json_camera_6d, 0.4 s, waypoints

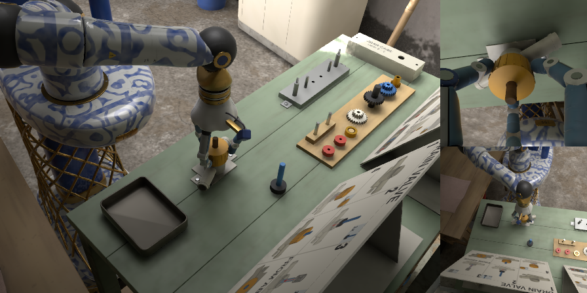R -14 8 917, -2 69 72, -99 9 -11, 54, tips 0 -37 147, 30 16 146, -30 17 146. Camera 717, 3 -70 -71
{"arm": {"position": [-0.014, 0.008, 0.917], "rotation": [0.140, 0.716, -0.683, -0.990, 0.087, -0.112], "gripper": 0.054, "thumb": [0.000, -0.037, 0.147], "index": [0.030, 0.016, 0.146], "middle": [-0.030, 0.017, 0.146]}}

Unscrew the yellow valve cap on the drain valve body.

{"arm": {"position": [-0.014, 0.007, 0.918], "rotation": [0.130, 0.716, -0.686, -0.991, 0.080, -0.105], "gripper": 0.065, "thumb": [0.000, -0.041, 0.147], "index": [0.035, 0.020, 0.146], "middle": [-0.034, 0.020, 0.146]}}
